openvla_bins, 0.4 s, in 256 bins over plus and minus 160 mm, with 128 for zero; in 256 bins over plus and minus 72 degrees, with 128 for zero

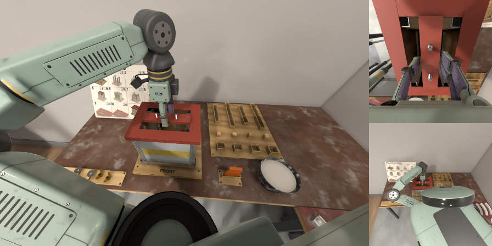R -64 -24 442, 0 68 73, 8 -73 68, 50. Base. Head -17 47. Camera 529, 0 -68 -73

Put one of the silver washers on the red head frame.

128 109 107 128 128 128 105 128 128 128 128 128
